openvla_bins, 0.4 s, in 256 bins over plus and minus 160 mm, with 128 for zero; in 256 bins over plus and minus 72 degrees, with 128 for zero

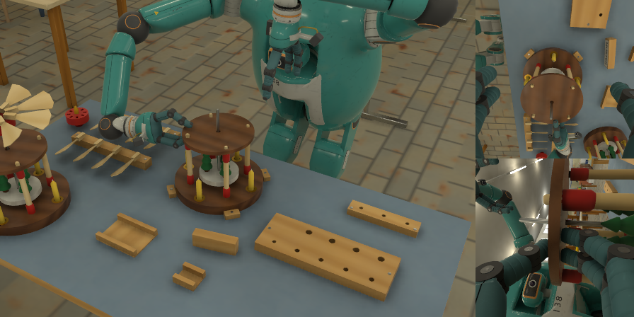R -129 -79 1422, 94 3 -33, 14 85 50, 5, tips 0 -10 143, 12 12 145, -12 11 145. L 96 -176 1217, -4 79 61, -49 52 -70, 115, tips 0 67 146, 12 -66 147, -12 -65 147. Base. Camera 1709, 0 -81 -59

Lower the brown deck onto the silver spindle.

128 128 128 128 128 128 13 128 111 137 128 141 133 128 139 132 128 128 128 128 128 128 232 128 128 128 128 128 128 128 128 128 128 128 128
